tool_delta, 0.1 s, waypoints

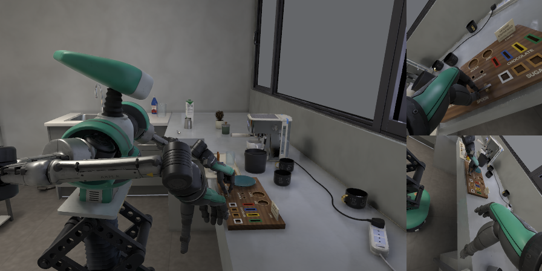R -9 354 511, 0 100 0, 45 0 89, 96, tips 15 -12 123, 21 106 124, 4 106 125, -13 107 122, -28 104 102. L 105 504 1019, 10 99 3, -99 10 -14, 0, tips 15 -39 125, 17 -56 126, 7 -44 65, -10 -42 57, -22 -41 52. Base. Camera 1395, 0 25 97, 100 -1 0

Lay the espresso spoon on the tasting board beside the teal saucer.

R501500499500499500500t500500500i500500500r500500500 L500500502499499500500t500491497i501509497m500500501r501501500l500500500 B500500500
